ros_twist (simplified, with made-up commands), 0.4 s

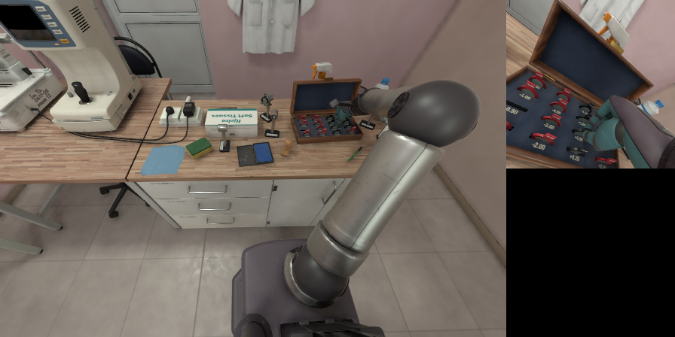R 635 -259 61, 7 -3 -100, 99 -12 7, 0, tips 15 38 125, 17 54 126, 6 44 67, -10 42 59, -21 41 53. Base. Head -3 54. Camera 15 149 606, 58 -3 -81, -5 -100 0

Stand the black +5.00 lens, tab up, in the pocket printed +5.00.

twist: {linear: {x: 0.000, y: 0.000, z: 0.000}, angular: {x: 0.00, y: 0.00, z: 0.00}}
gripper: {position: 0.003}
thumb: {thumb_x: 0.000, thumb_y: -0.007, thumb_z: 0.000}
index: {index_x: -0.002, index_y: 0.008, index_z: 0.000}
middle: {middle_x: 0.000, middle_y: 0.002, middle_z: 0.010}
ring: {ring_x: 0.000, ring_y: -0.001, ring_z: 0.011}
little: {little_x: 0.002, little_y: -0.005, little_z: 0.009}
cmd_vel: {linear: {x: 0.000, y: 0.000}, angular: {z: 0.000}}
head: {pan: 0.00, tilt: 0.00}
